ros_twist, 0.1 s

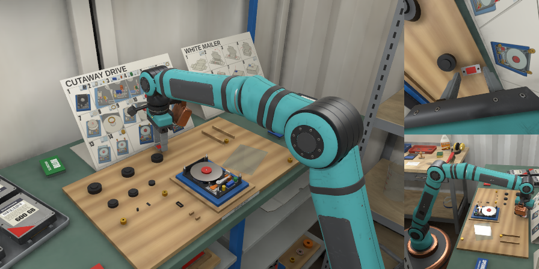R 841 -157 42, 0 0 -100, 90 -44 0, 52. Base. Camera 170 556 647, 50 -71 -51, -81 -58 1

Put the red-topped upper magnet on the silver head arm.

twist: {linear: {x: 0.000, y: 0.000, z: 0.000}, angular: {x: 0.00, y: 0.00, z: 0.00}}
gripper: {position: 0.052}
cmd_vel: {linear: {x: 0.000, y: 0.000}, angular: {z: 0.00}}
